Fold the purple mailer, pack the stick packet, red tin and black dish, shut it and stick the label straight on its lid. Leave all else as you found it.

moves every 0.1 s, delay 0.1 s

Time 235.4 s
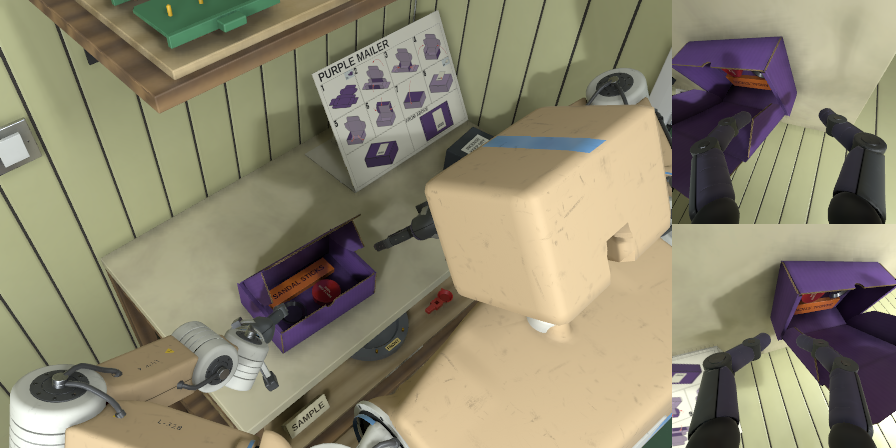C548 R526731452434573518441465427029t500476646i500522647e618653459 L462731401497572569415534460080t500549646i500453647e428651318

R504491500507488497500 L492493504488490483500
R501492496511487499500 L495494509488483478500
R500492493514486500500 L496494511488478474500
R501492491517485501500 L496494512488475472500
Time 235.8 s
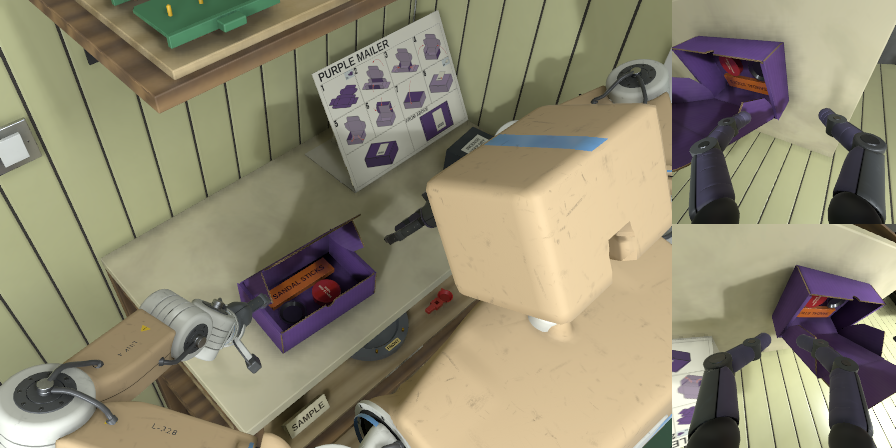C548 R528727453435575514453475415029t500477646i500522647e623649459 L457728402508582557430545445080t500549646i500453647e428646318

R501493489519485502500 L496495511489474472500
R501494489520484502500 L495495511489475474500
R501494489519484503500 L496495510490479476500
R501494489519484503500 L496495510490480476500
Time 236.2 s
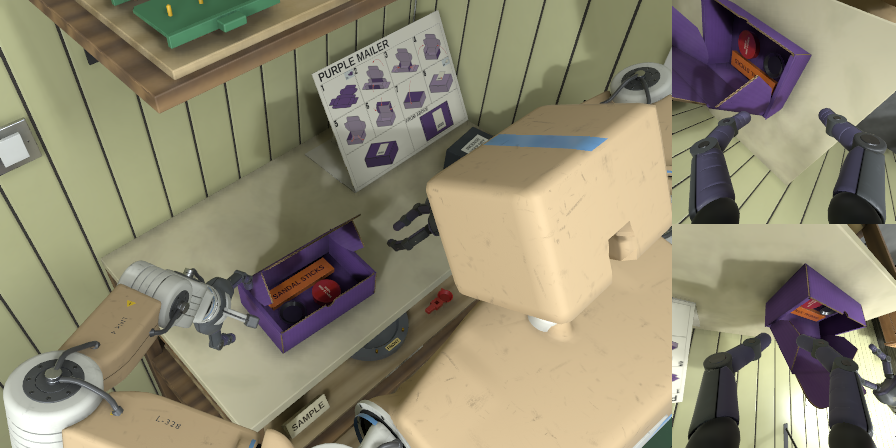C548 R528725450430569517474498403029t500477646i500522647e625651458 L456726407522585548476553418080t500549646i500453647e429648322

R501494490519485503500 L496495509490480476500
R501493490518486503500 L496495509489479475500
R501492491517486502500 L495495508489479474500
R501492491517485501500 L495496508490480475500
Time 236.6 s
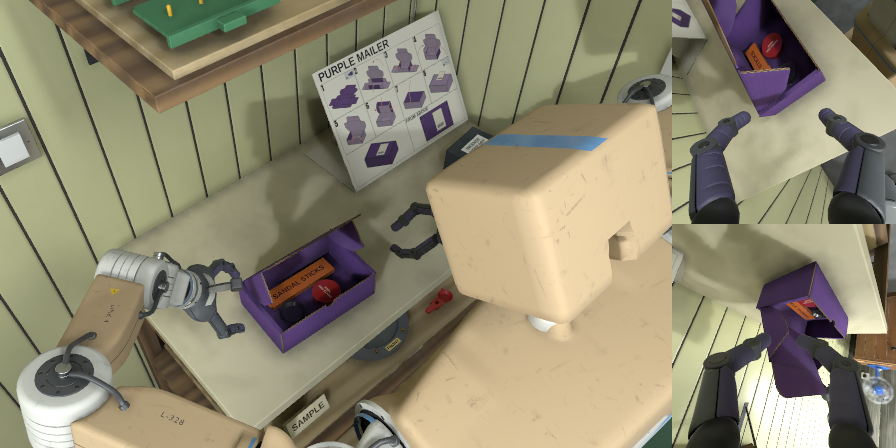C548 R528722446423561519495524403029t500477646i500522647e630656457 L454725411539581544520540410080t500549646i500453647e430652325

R501492491518484501500 L496496509490480476500
R500492490518483502500 L496496509490480477500
R501492490519483502500e506503497 L496495509490479476500
R501492491519483501500e506500498 L496495509489478474500
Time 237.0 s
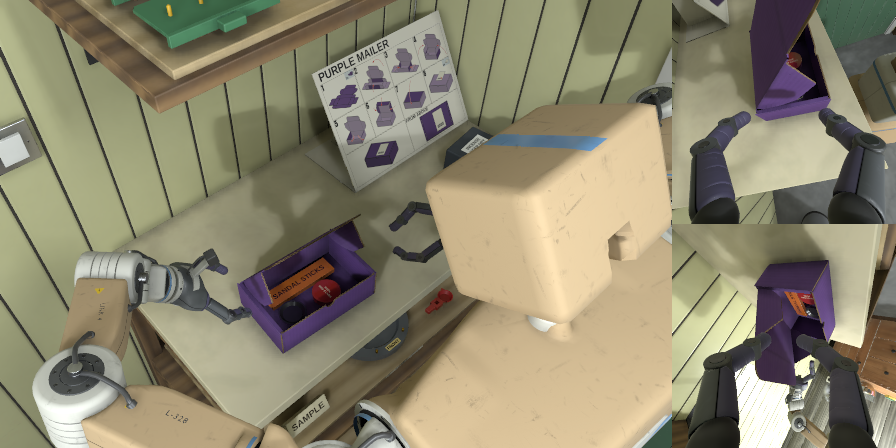C548 R528719442418556515516548414029t500477646i500522647e634659456 L452723415553571546556512418080t500549646i500453647e432658329

R500492491518484501500 L496495509488477472500
R500493491517485501500 L496496509488477472500
R501494493515487501500 L497496508490479475500
R501494494512489501500 L498496506492483479500
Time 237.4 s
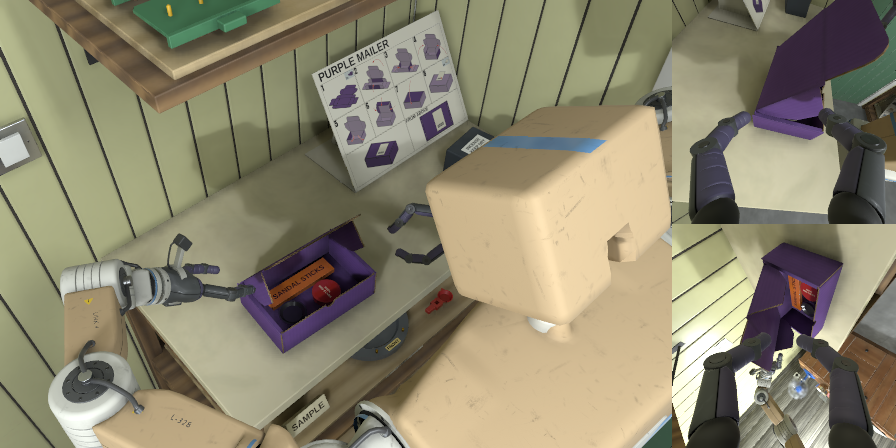C548 R528716439415551510533568435029t500477646i500522647e637660455 L451721420562557554576472442080t500549646i500453647e433665331

R501495495509492500500 L498497504494487484500
R500497497505495500500
L500499499499498498500
hold
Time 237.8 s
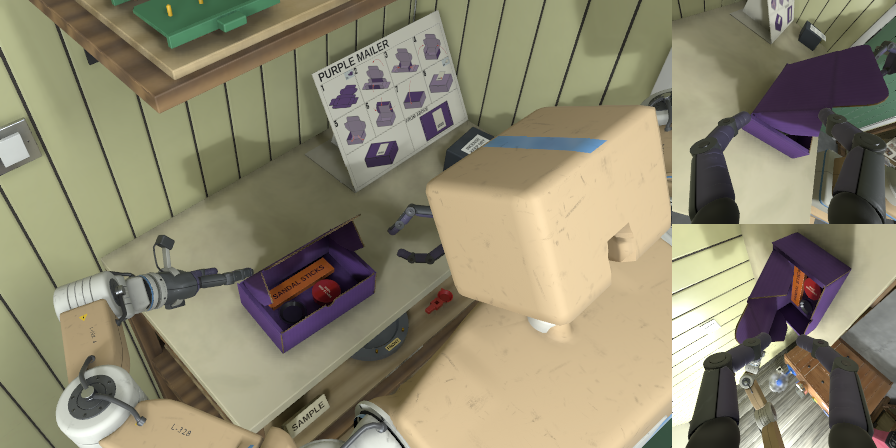C548 R528715437413549506540576450029t500477646i500522647e639659454 L450720423563547561577450460080t500549646i500453647e434671330

hold
hold
R498498496501500501500 L502501515e516498530
R494497493 L505503531e530495552
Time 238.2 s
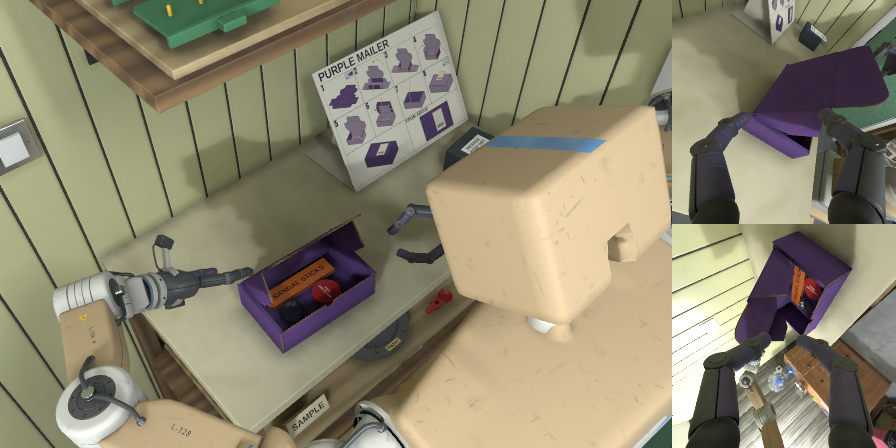C548 R528715437413549506540577450029t500477646i500522647e639659454 L449720423563547561577449461080t500549646i500453647e434671330

R491497493502501501500 L515502535e531495547
R489496491503501502500 L523501530500499500500e524500531
R487495488503500502500 L529501524500498500500e519505521
R486495486503500502500 L530504521499498499500e521506521
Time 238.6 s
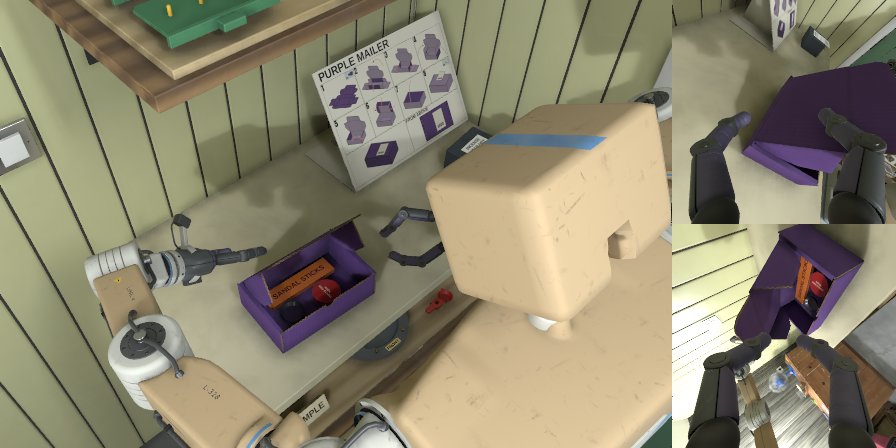C548 R524714434412547508538579452029t500477646i500522647e633661456 L456722437563547562576448461080t500549646i500453647e444670347

R484494486504501503500 L528509516498498498500e523507521
R483494487504501503500 L526516512497498498500
R483495486504501503500 L524521507497497497500
R483494485504501503500 L521521503497497497500
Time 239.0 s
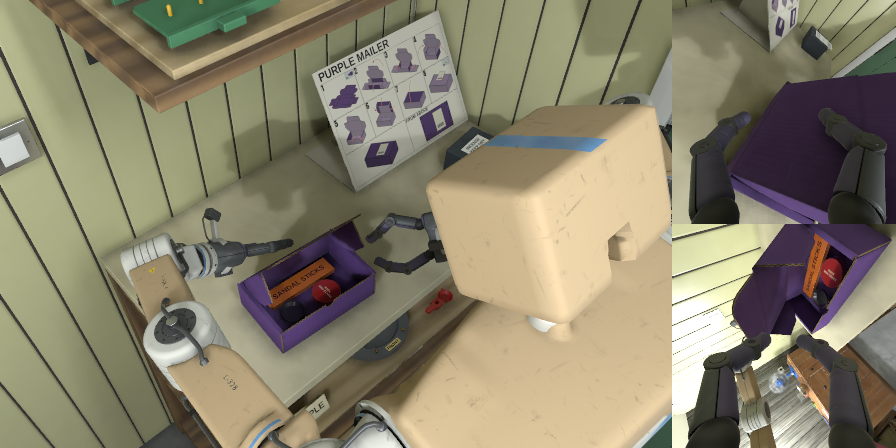C548 R517712429411544511535583456029t500477646i500522647e624665458 L467728445563547561576445464080t500549646i500453647e453673355

R483494485504500503500 L515517500498498498500
R483494486504500503500 L509510498498498499500
R484495487504501503500e476515498 L507506496
R485496487504501503500e476517496 L506505496499499499500
